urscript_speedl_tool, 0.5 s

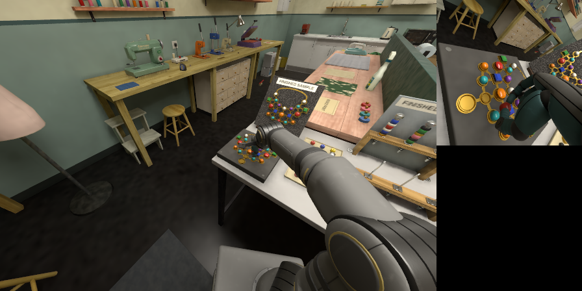R 151 451 443, 0 100 -1, 10 1 99, 5, tips 15 26 90, 16 50 92, 5 37 53. Base. Head 8 42. Camera 528, 0 68 74, 100 0 0

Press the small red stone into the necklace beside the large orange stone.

speedl(in_tool([0.028, 0.027, 0.035, 0.01, 0.01, -0.06]), a=5)
rq_move(255)
set_thumb([0.000, 0.000, 0.000])
set_index([0.000, 0.000, 0.000])
set_middle([0.000, 0.000, 0.000])
set_base([0.000, 0.000, 0.000])
set_head([0.00, 0.00])
